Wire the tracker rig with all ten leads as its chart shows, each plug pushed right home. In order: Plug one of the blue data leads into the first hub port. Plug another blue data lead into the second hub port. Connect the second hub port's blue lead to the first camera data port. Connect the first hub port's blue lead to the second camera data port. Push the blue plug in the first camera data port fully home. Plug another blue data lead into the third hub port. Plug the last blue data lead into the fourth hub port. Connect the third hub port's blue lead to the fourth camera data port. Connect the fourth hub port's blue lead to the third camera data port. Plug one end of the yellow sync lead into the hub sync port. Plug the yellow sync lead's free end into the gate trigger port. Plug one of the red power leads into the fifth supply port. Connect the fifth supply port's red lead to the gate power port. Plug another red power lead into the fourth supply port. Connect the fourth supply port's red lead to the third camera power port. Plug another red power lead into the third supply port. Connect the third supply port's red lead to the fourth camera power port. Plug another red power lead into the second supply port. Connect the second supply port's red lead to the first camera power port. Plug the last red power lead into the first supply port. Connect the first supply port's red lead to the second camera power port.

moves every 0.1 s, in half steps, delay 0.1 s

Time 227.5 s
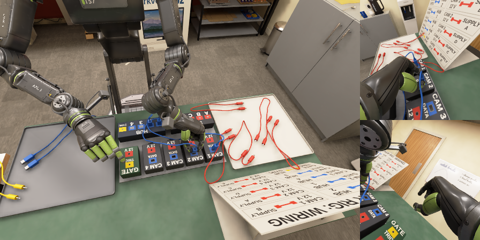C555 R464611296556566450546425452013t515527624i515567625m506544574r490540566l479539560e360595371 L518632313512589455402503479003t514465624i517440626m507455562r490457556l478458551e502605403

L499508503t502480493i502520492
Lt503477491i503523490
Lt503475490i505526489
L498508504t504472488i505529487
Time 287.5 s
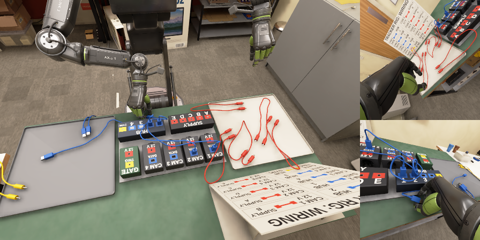C555 R472648358529593477463489408012t515527624i516565625m507544574r490540566l478539559e393589390 L580602399517598501496500600012t515473624i515434625m506457574r490459566l479461559e594539494

L498498501
Ri499503501
hold
R497506502
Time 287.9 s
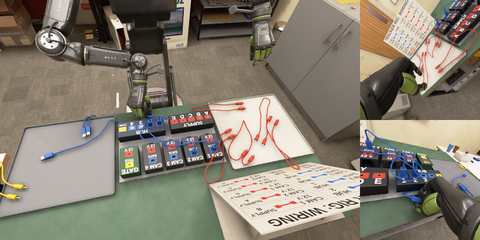C555 R472648358529593477464489408012t515527624i515565625m507544574r490540566l478539559e393589390 L580602399517598501496500600012t515473624i515434625m506457574r490459566l479461559e594538494

R497502502
R498500501i499503500
hold
hold
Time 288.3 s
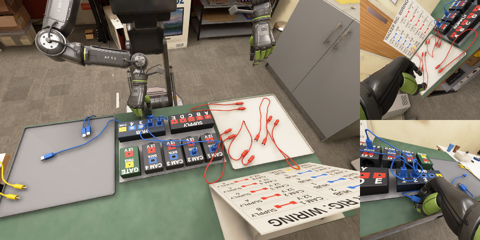C555 R473648358529593478464490407013t515527624i515566625m507544574r490540566l478539559e393589390 L580603399517598501496500600012t515473624i515434625m506457574r490459566l479461559e594538494

hold
Rt500504500i500497500
Ri500496500
Ri500495500
R497500502t500503500i500495500
Rt500503500i500495500
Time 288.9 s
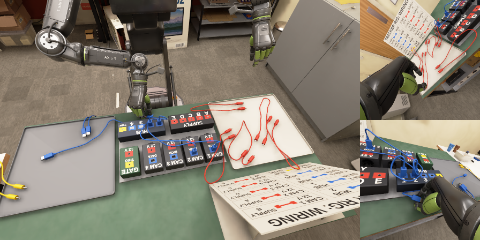C555 R473648358529593479464490407007t515531624i515563625m507544574r490540566l478539559e393589390 L580603399517598501496500600012t515473624i515434625m506457574r490459566l479461559e594538494

Ri500497500
Ri500496499
Rt501507498i502491497m500500498r500500498l501500499
Rt501513496i502486495m500500497r500500497l501500497
